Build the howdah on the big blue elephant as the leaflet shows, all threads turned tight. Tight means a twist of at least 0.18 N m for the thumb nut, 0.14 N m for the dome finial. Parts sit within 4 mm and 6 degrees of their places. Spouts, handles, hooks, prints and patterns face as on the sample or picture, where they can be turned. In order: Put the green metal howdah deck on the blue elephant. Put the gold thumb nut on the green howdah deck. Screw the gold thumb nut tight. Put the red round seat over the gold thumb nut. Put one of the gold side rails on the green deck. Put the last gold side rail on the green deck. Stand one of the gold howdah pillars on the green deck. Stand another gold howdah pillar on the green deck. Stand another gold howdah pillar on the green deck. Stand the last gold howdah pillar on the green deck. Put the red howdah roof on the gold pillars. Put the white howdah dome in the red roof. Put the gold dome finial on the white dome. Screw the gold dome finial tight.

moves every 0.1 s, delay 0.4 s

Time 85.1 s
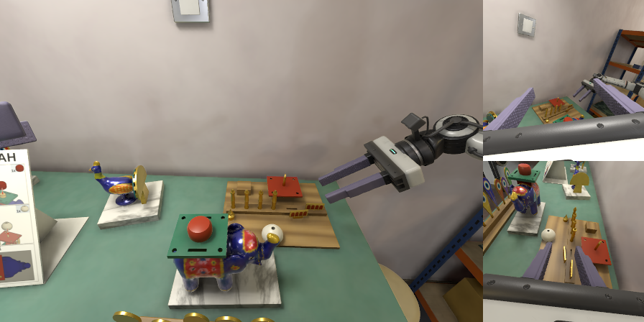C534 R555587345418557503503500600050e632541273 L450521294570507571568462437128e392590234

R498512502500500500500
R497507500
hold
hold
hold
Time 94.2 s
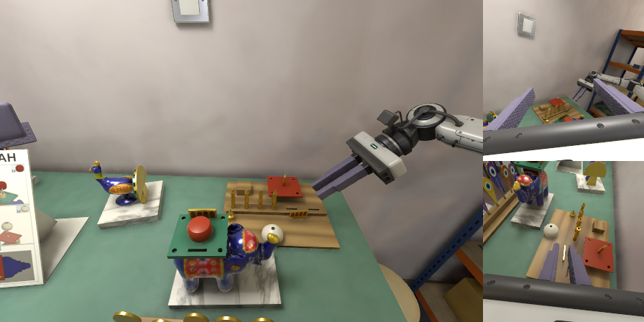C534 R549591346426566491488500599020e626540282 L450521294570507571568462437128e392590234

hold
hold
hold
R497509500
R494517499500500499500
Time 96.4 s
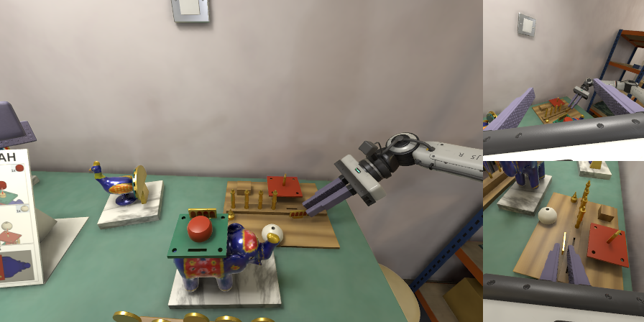C534 R546607347427567492488499599003e624543285 L450521294570507571568462437128e392590234

R500482500
R499472499
R496464496
R490458492
R485455487499500500500
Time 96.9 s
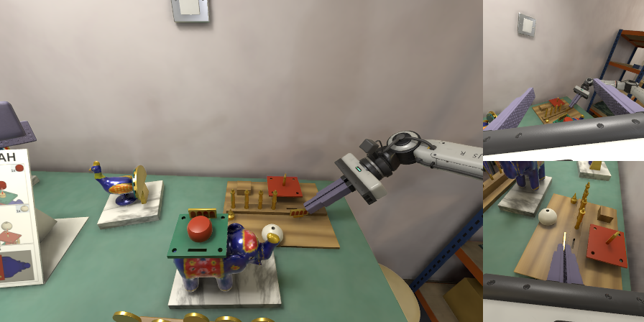C534 R546603347427567492489499599003e624542284 L450521294570507571568462437128e392590234

R481454484499501500500e503487494
R479455482
R477457480500502501500
R474462477
R469468474500502500500
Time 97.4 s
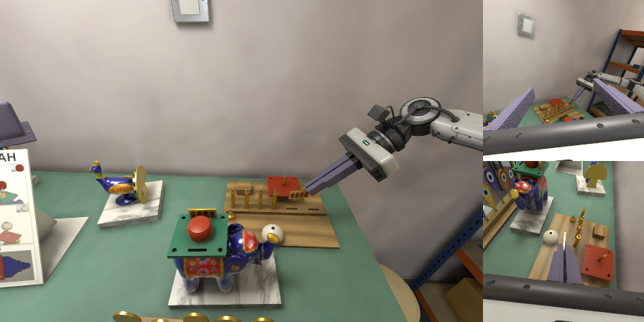C534 R540581341427568492490500599003e627537281 L450521294570507571568462437128e392590234

R465474471
R464481468499501500500
R463487467499502501500
R461492466500502501500e494489506
R460496466e491486509
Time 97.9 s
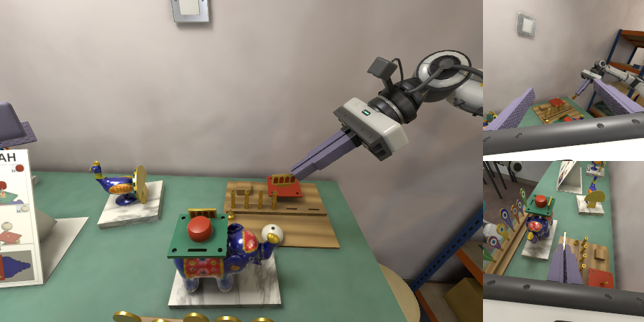C534 R524562328427568495493499600003e627532280 L450521294570507571568462437128e392590234

R461500466500502500500
R463502468
R466503470
R471506474
R479511481499501501500
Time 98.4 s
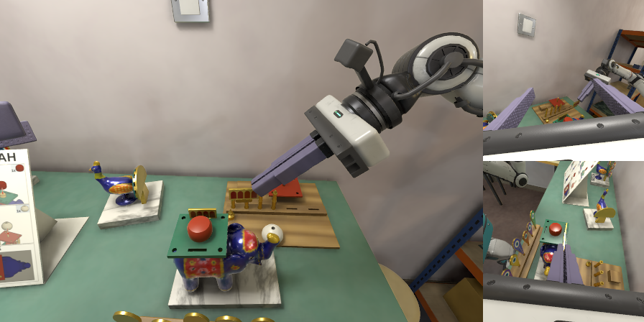C534 R504558309427568498497500600003e622526285 L450521294570507571568462437128e392589234

R487515489
R494516495
R498514498
R500508500
hold
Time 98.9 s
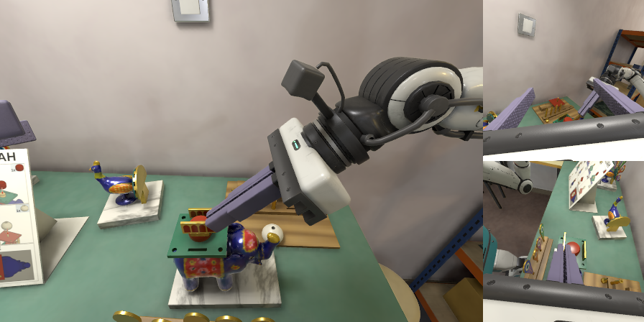C534 R490562297427568498498500600003e615521292 L450521294570507571568462437128e392589234

hold
hold
R501502500501500500500
R501504500
R500504500
R500503500
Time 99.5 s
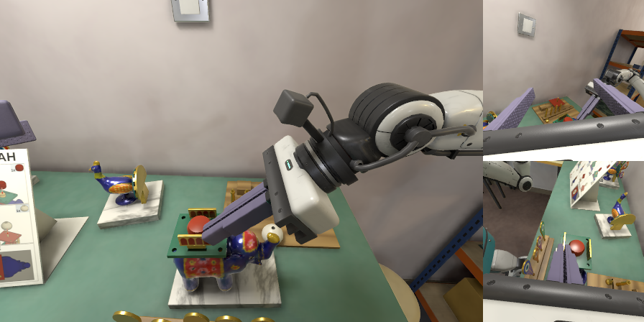C534 R490566297426568498498500600003e614522292 L450521294570507571568462437128e392589234

R500504500
R500504500
R500504500
R500506500
R501507500e499497500
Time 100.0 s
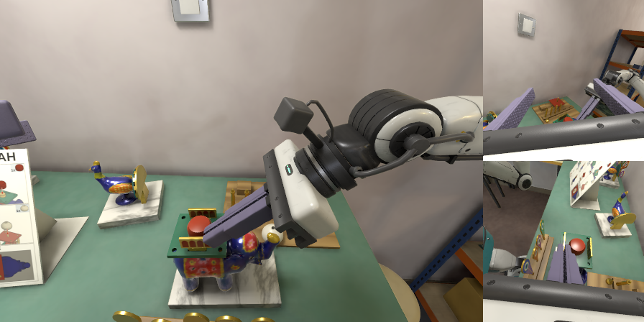C534 R490568296426568499498499600003e615523292 L450521294570507571568462437128e392589234

R500505500
hold
hold
hold
R500502500500500499510
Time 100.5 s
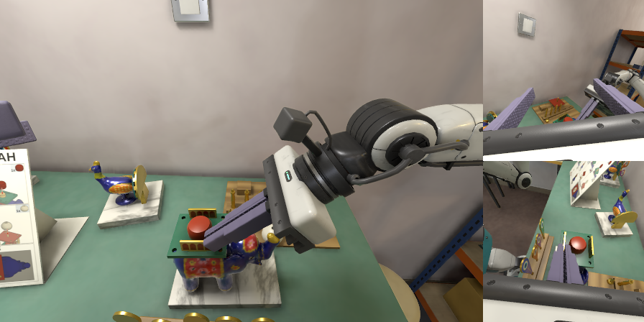C534 R490570297426567499498499600003e615523292 L450521294570507571568462437128e392590234

R500502500500500499506
hold
hold
hold
hold
hold
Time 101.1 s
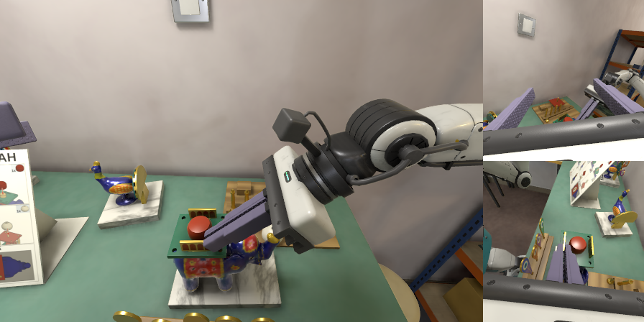C534 R490571297427568499498499600013e614522292 L450521294570507571568462437128e392590234

hold
R503492500500500500522
R507484501
R514482508
R519485516500502501500
R523495527500508501500
R525506535500514500500
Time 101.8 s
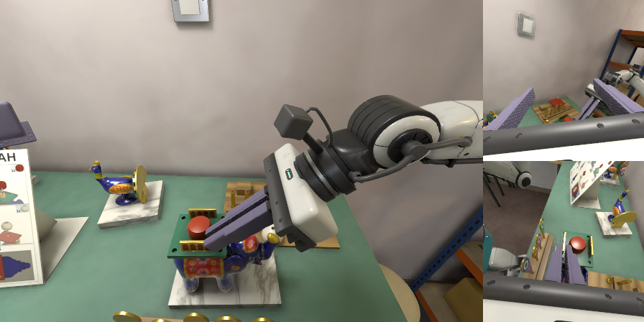C534 R491567297427568499498499600007e616522291 L450521294570507571568462437128e392590234

R525513537499517500500
R524514537500518500500
R524515537500518500500
R524516536500518500500
R524517536500518500500
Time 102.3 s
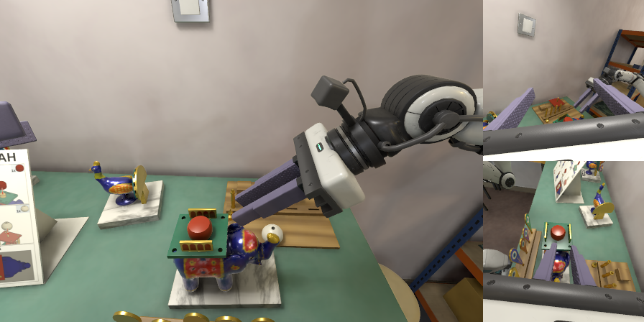C534 R503566312427567512516500599029e624528283 L450521294570507571568462437128e392590234

R524517537501518500500
R523518537501518500500e501502497
R523519535500517500500
R521518532500515500500
R518518529500512500500
